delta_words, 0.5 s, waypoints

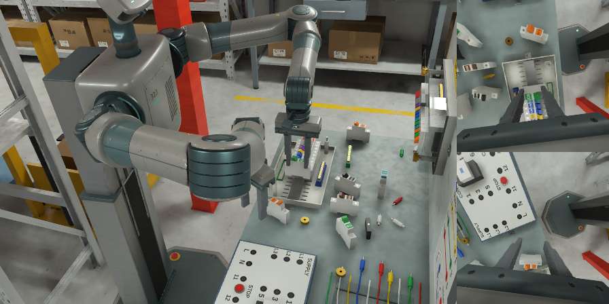R -11 864 870, -1 100 1, -65 -1 76, 58. L 134 879 1074, -1 100 0, -94 -1 33, 44. Base. Camera 977, -6 61 79, 100 9 0

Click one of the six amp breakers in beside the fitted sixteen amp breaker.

R down 1 tipaway 0 L right 1 down 9 away 2 tipaway 0 close 13 B500500500
